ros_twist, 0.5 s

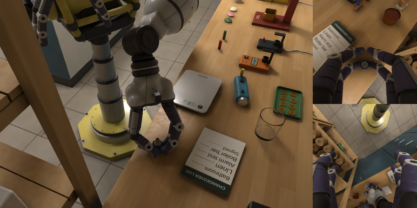R 398 -245 274, 0 0 -100, 7 100 0, 202, tips 29 -117 235, 29 116 235, -29 116 235, -29 -116 235. L 861 -211 44, 54 -20 -82, -34 -94 0, 6, tips 29 19 231, 29 -12 229, -29 -28 234, -29 27 234. Camera 1242 -495 733, -57 41 -72, 59 81 -1

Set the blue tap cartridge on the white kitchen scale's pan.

right_twist: {linear: {x: 0.000, y: 0.000, z: 0.000}, angular: {x: 0.00, y: 0.00, z: 0.00}}
right_gripper: {position: 0.202}
right_thumb: {thumb_x: 0.000, thumb_y: 0.000, thumb_z: 0.000}
right_index: {index_x: 0.000, index_y: 0.000, index_z: 0.000}
right_middle: {middle_x: 0.000, middle_y: 0.000, middle_z: 0.000}
right_ring: {ring_x: 0.000, ring_y: 0.000, ring_z: 0.000}
left_twist: {linear: {x: 0.000, y: 0.000, z: 0.076}, angular: {x: 0.00, y: 0.00, z: 0.00}}
left_gripper: {position: 0.027}
left_thumb: {thumb_x: 0.000, thumb_y: 0.013, thumb_z: 0.008}
left_index: {index_x: 0.000, index_y: -0.028, index_z: 0.011}
left_middle: {middle_x: 0.000, middle_y: -0.027, middle_z: 0.012}
left_ring: {ring_x: 0.000, ring_y: 0.028, ring_z: 0.012}
